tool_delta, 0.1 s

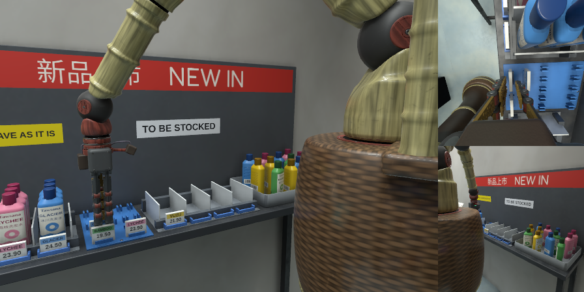R -300 295 716, 0 100 0, -49 0 87, 22. Base. Camera 368, 0 16 99, 100 0 0

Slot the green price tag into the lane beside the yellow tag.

R500500508500500500500 B500500500
